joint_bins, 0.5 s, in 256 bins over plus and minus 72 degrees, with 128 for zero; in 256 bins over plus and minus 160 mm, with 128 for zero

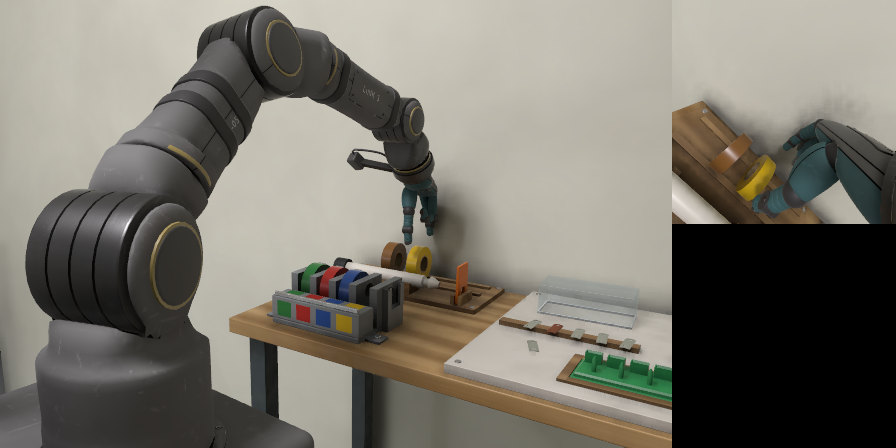R joints -20 45 -17 66 14 34 -2, 668 105 81, 0 0 -100, 100 8 0, 44, tips 13 1 105, 13 78 106, 5 36 62. Torso joints 515. Base. Camera -190 -418 301, 76 62 -20, 63 -77 0

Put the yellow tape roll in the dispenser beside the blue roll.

129 134 130 129 129 121 127 138 128 128 128 128 128 128 128 128 128 128 128 128 128
